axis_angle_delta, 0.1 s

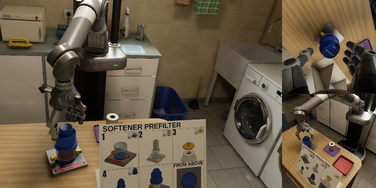R 674 -300 186, 0 0 -100, -70 72 0, 102, tips 0 -63 176, 30 62 178, 0 62 178, -30 62 178. Camera 1481 -435 814, -76 42 -49, 42 90 13

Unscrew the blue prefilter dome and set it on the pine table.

position: 0.1 0.1 -2.7; rotation: 0.00 0.00 -1.00 7.0; gripper: 9.7; thumb: 0.0 0.2 0.0; index: 0.0 -0.3 0.0; middle: 0.0 -0.3 0.0; ring: 0.0 -0.3 0.0
